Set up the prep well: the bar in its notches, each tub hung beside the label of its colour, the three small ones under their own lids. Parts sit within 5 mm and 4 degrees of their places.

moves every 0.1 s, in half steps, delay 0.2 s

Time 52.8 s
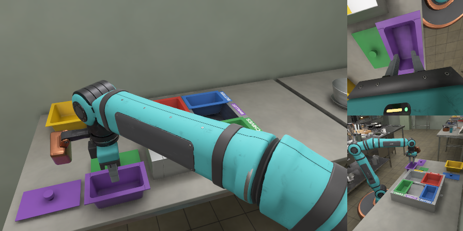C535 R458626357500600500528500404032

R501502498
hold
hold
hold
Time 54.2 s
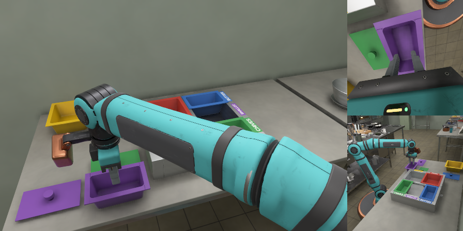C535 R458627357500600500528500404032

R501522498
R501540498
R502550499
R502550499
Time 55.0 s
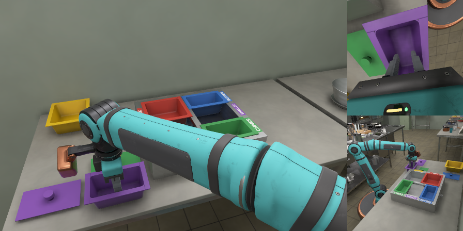C535 R458638357500600500528500404032

R501508498500500500528
R501502498
hold
R501498498
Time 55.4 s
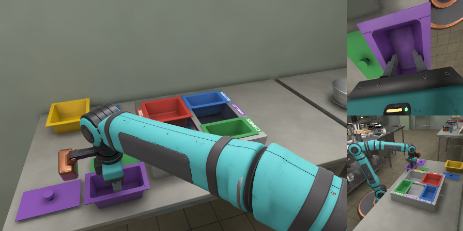C535 R458640357500600500528500404047

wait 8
R502494499
R502482499
R501466498
R501436498
R500408500
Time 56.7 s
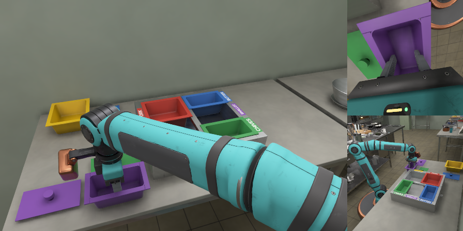C535 R458640357500600500528500404049

R506382502
R510370507
R529380523
R548402543
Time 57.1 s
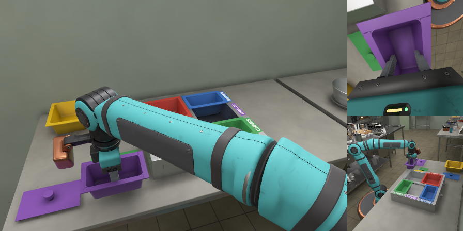C535 R458629357500600500528500404049

R576436568
R595464589
R608486601
R614494607
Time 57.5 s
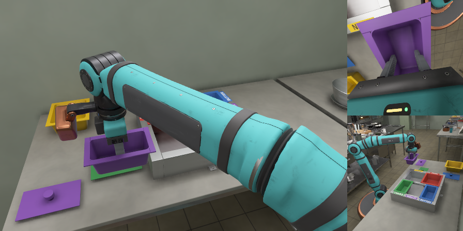C535 R465609364500600500529500404049

R616498607
R618500608
R619500608
R619500608
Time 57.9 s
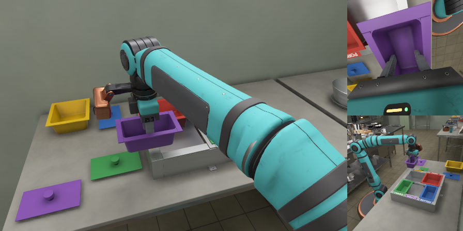C535 R481607379499600499529499404049

R619500608
R617500607
R616500609
R616500609
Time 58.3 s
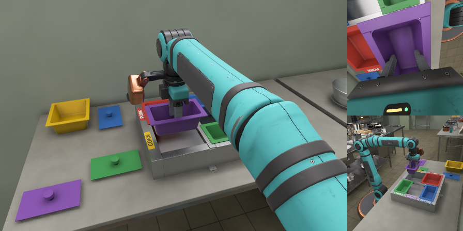C535 R503607400499600499529499404049

R619500608
R617502605
R605510595
R588520582
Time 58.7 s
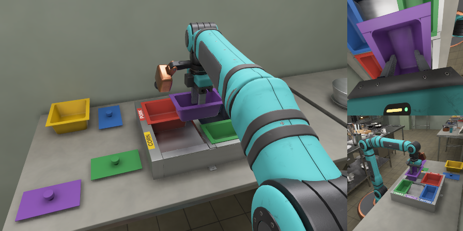C535 R522607418499600499529500404049

R561532555
R537538532
R515534513
R506526502
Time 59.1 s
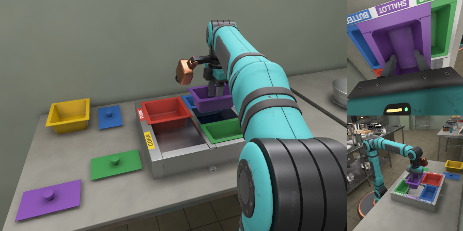C535 R536609432499600499528500404049

R501518498
R501510498
hold
hold
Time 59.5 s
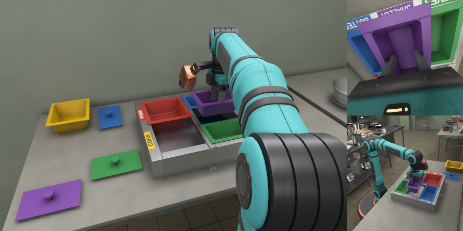C535 R540615435500600500528500404049

R499500498
hold
hold
hold
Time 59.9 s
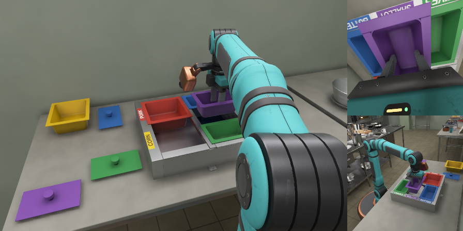C535 R540616435500600500528500404049

hold
hold
R499496498
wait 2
R499496498
hold
R499498498
R499510498
R499526498
R499550498
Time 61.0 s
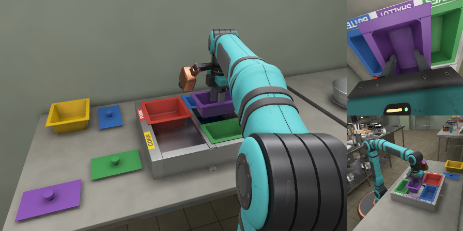C535 R539616435500600500528500404049

R501566498
R501568498
R501560498
R499544498
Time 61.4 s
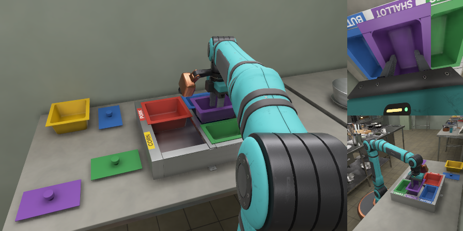C535 R539622435500600500528500404049

R499530498
R499518498
R501510498
hold
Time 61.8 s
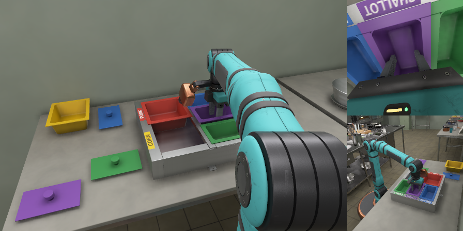C535 R539633435500600500528500404049

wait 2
R499498498
hold
R499498498500500500483
hold
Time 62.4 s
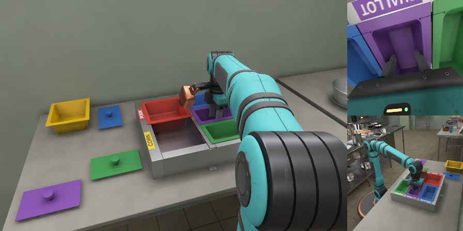C535 R539634435500600500528500404049

hold
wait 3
R501482498
R501464498
R499430498
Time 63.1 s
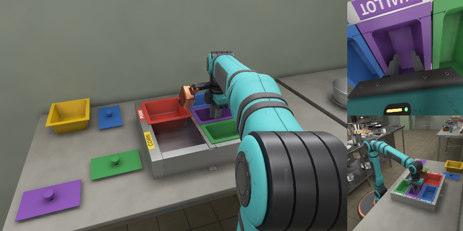C535 R539634435500600500528500404032

R494404498
R477396499500494500500
R453404503500486500540
R417430506500474500540
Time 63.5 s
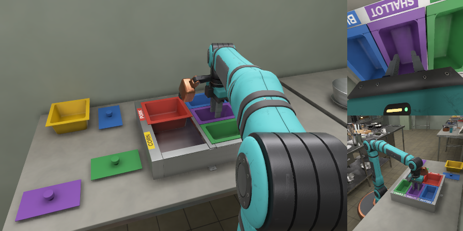C535 R539625435500600500528500404032

R386458508500466500540
R359482511500458500526
R346494513500454500500
R338498513500452500500
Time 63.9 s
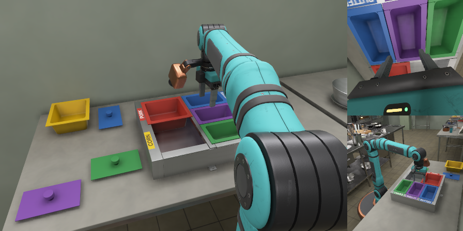C535 R528612436500600500540500408078

R336500512501452503500
R334500512500450503500
R334502513500450503500
R335502514499450501500
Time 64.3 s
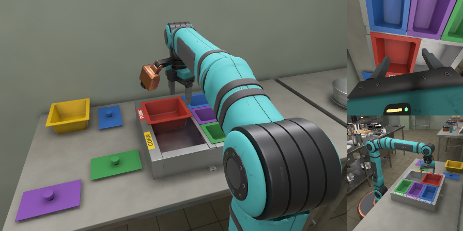C535 R501612439501600500563500422086

R334502513499450501500
R335502513500450500500
R334502515501450502500
R335502513501450502500
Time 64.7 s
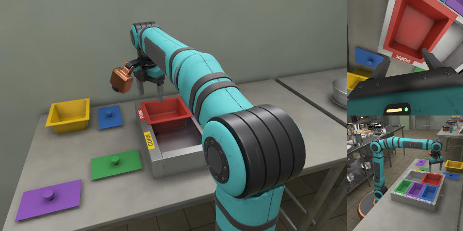C535 R473612441501600500583499444086

R334502514499450503500
R336502514499450503500
R335502515501452502500
R337502515500452502500
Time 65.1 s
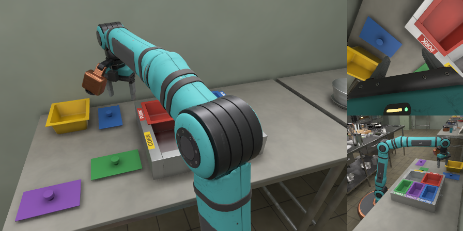C535 R445612444501600500596499470086

R336502513500452502500
R339504513500450502500
R346508514500452502500
R367524512500460500500
